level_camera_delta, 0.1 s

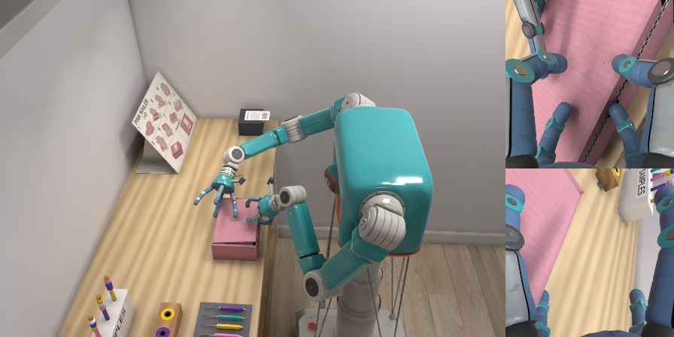R -193 1223 1252, -30 39 -87, -95 -25 21, 126, tips 0 -73 123, 73 0 123, 0 73 123, -74 0 122. L -56 1240 1239, -61 70 37, 53 2 85, 56, tips 0 35 123, 35 0 123, 0 -35 123, -37 0 123. Base. Camera 2196, -3 64 77, 100 5 0

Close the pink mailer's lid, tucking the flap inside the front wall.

R501501499500500499500t500500499i500500500r502500501 L499500500500500501500t500500500i500500500m500500500r503500500 B500500500
